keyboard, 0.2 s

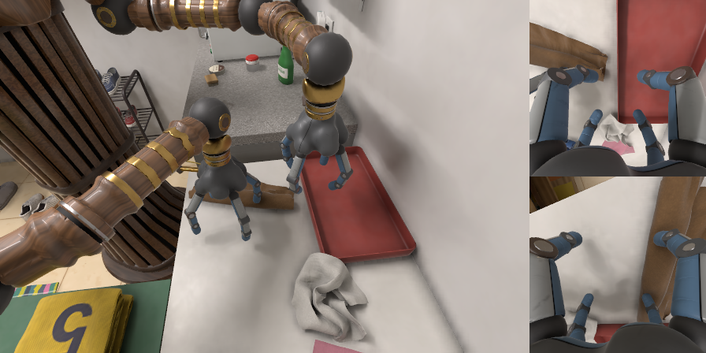R -129 556 382, -2 99 -13, 82 9 57, 164, tips 0 -92 179, 93 0 179, 0 92 179, -92 0 179. L 96 460 429, 0 100 0, 64 0 77, 100, tips 0 60 179, 59 0 179, 0 -59 179, -60 0 179. Base. Camera 1419, -4 74 68, 100 5 0

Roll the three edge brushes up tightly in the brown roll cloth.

R> d1 f1 w2 L> x1
